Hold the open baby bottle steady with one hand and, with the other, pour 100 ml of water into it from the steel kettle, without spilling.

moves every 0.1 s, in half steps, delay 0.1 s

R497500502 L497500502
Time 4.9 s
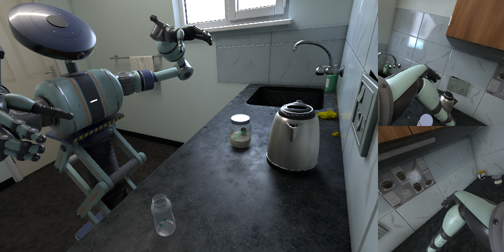C525 R434532334586550510513497401096t515488623i521606624m504606625r487607622e335567327 L504514460528551419405527485096t515512623i521394624m504394625r487393622e483552554

L497498502t500501499i500498499
Lt500508497i500491496m500495498r500498499
Lt499515492i500485492m500486492r500491495
Lt502520487i500479486m500484489r500485490
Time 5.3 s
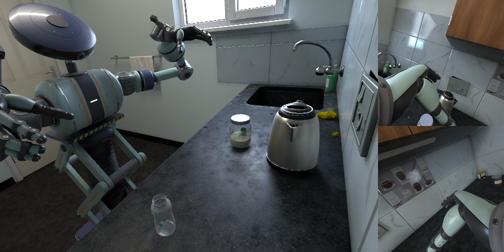C525 R434532334586550510513497401096t515488623i521606624m504606625r487607622e335567327 L504514460527551419405527485096t515516621i521391623m504391624r487392621e483553554

Lt500516487i500482485m500485488r500483488
Lt499510490i500489489
Lt499506494m500492494r500492494
Lr500494495
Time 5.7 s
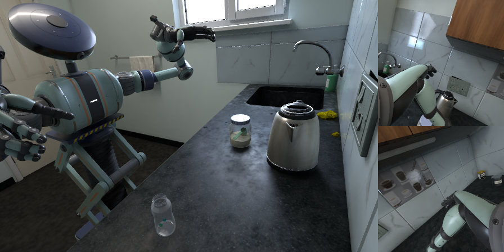C525 R434532334586550510513497401096t515488623i521606624m504606625r487607622e335567327 L504514460527551419405527485096t515536607i521371608m504374611r487374609e483553554

hold
L503500498m500499499r500498498
L512504493501500502500
L529514483505502504500
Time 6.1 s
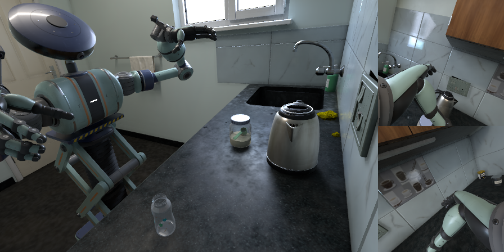C525 R434532334586550510513497401096t515488623i521606624m504606625r487607622e335567327 L505514460527551419405527485096t515537606i521370607m504370608r487369605e483553554

L547524470506502506500
L564532459508502509500
L576536452511502510500
L581540449511502510500
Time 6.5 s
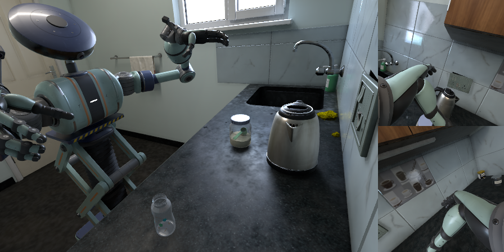C525 R434532334586550510513497401096t515488623i521606624m504606625r487607622e335567327 L517520452523557421403522488096t515537606i521370607m504370608r487369605e486555549

L580540447509502511500
L580540447509502511500
L583540448510502508500e520510432
L581540449510502508500e518502433
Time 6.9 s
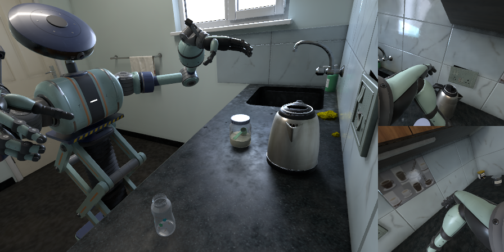C525 R434532334586550510513497401096t515488623i521606624m504606625r487607622e335567327 L536530441515565426401514492096t515537606i521370607m504370608r487369605e491559537

L580538450511502510500
L583542448511502510500
L582536446508502509500
L580540447508502509500
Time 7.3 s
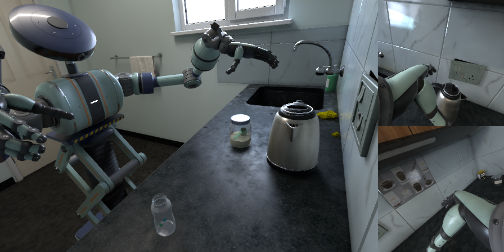C525 R434532334586550510513497401096t515488623i521606624m504606625r487607622e336568327 L554540430508572431400506495096t515537606i521370607m504370608r487369605e494558524

L580540447510502508500
L571544448508502505500
L560544452504500502500
L548542460
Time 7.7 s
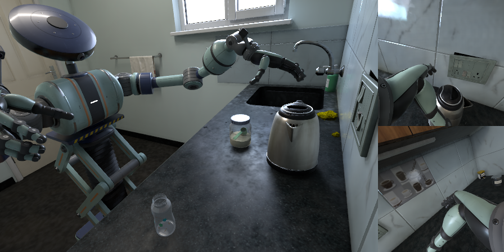C525 R434532334586550510513497401096t515488623i521606624m504606625r487607622e336568327 L571550419501576436400500498096t515537606i521370607m504370608r487369605e496555506

L533534469500498500500
L520524479
L509514488
L501506495
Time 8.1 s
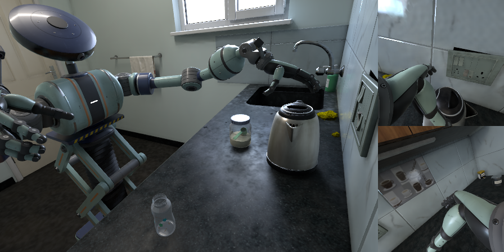C525 R434532334586550510513497401096t515488623i521606624m504606625r487607622e336568327 L579558412501577436400499498096t515537606i521370607m504370608r487369605e494553494

hold
hold
hold
hold
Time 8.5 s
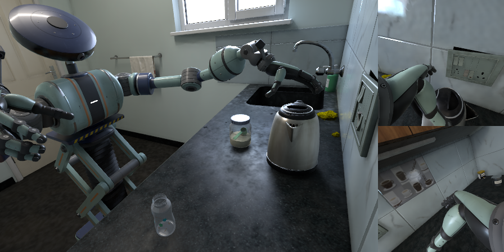C525 R434532334586550510513497401096t515488623i521606624m504606625r487607622e336568327 L580558411502577436400500497096t515537606i521370607m504370608r487369605e494553493

hold
hold
L491496505
hold
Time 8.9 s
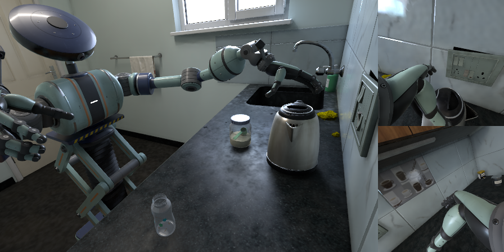C525 R434532334586550510513497401096t515488623i521606624m504606625r487607622e336568327 L580558411502577436400500497096t515537606i521370607m504370608r487369605e494553493

hold
hold
L493504500
L493512497
